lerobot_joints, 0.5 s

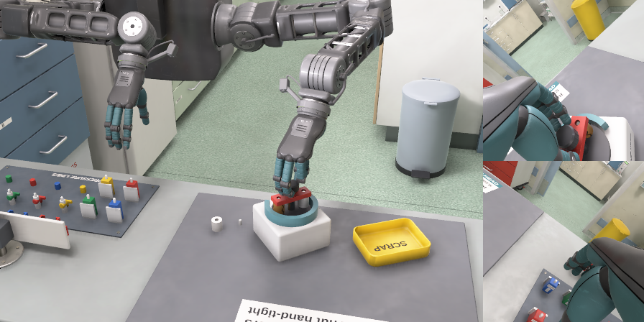R joints 107 11 -93 107 -111 90 -83, 451 89 176, 0 0 -100, 100 0 0, 96, tips 15 -12 123, 21 106 124, 4 106 125, -13 107 122. L joints -21 101 20 101 99 -50 2, 538 464 146, 0 0 -100, -97 23 0, 36, tips 15 -21 125, 24 -72 125, 6 -72 125, -10 -40 66. Torso joints 274. Camera 1470 642 753, -83 -25 -50, -27 96 -3
{"right_j1.pos": 106.6, "right_j2.pos": 10.7, "right_j3.pos": -92.5, "right_j4.pos": 107.3, "right_j5.pos": -111.0, "right_j6.pos": 90.0, "right_j7.pos": -82.9, "right_grip.pos": 100, "right_thumb_x.pos": 14.9, "right_thumb_y.pos": -12.0, "right_thumb_z.pos": 123.1, "right_index_x.pos": 21.1, "right_index_y.pos": 105.6, "right_index_z.pos": 124.2, "right_middle_x.pos": 3.9, "right_middle_y.pos": 106.3, "right_middle_z.pos": 125.3, "right_ring_x.pos": -12.6, "right_ring_y.pos": 106.7, "right_ring_z.pos": 121.6, "left_j1.pos": -20.5, "left_j2.pos": 101.2, "left_j3.pos": 19.6, "left_j4.pos": 101.5, "left_j5.pos": 98.6, "left_j6.pos": -49.7, "left_j7.pos": 2.4, "left_grip.pos": 38, "left_thumb_x.pos": 14.7, "left_thumb_y.pos": -21.1, "left_thumb_z.pos": 124.6, "left_index_x.pos": 23.8, "left_index_y.pos": -72.2, "left_index_z.pos": 125.4, "left_middle_x.pos": 5.9, "left_middle_y.pos": -72.0, "left_middle_z.pos": 125.2, "left_ring_x.pos": -10.4, "left_ring_y.pos": -40.5, "left_ring_z.pos": 66.3, "t1.pos": 274.0}

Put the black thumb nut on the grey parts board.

{"right_j1.pos": 106.6, "right_j2.pos": 10.7, "right_j3.pos": -92.5, "right_j4.pos": 107.3, "right_j5.pos": -111.0, "right_j6.pos": 90.0, "right_j7.pos": -83.0, "right_grip.pos": 100, "right_thumb_x.pos": 14.9, "right_thumb_y.pos": -12.0, "right_thumb_z.pos": 123.1, "right_index_x.pos": 21.1, "right_index_y.pos": 105.6, "right_index_z.pos": 124.3, "right_middle_x.pos": 3.9, "right_middle_y.pos": 106.3, "right_middle_z.pos": 125.3, "right_ring_x.pos": -12.6, "right_ring_y.pos": 106.7, "right_ring_z.pos": 121.6, "left_j1.pos": -44.7, "left_j2.pos": 111.4, "left_j3.pos": 36.2, "left_j4.pos": 78.5, "left_j5.pos": 141.4, "left_j6.pos": -67.3, "left_j7.pos": -70.3, "left_grip.pos": 38, "left_thumb_x.pos": 15.4, "left_thumb_y.pos": -20.6, "left_thumb_z.pos": 124.7, "left_index_x.pos": 23.7, "left_index_y.pos": -71.6, "left_index_z.pos": 125.5, "left_middle_x.pos": 5.9, "left_middle_y.pos": -71.2, "left_middle_z.pos": 125.1, "left_ring_x.pos": -10.3, "left_ring_y.pos": -40.5, "left_ring_z.pos": 66.4, "t1.pos": 274.1}
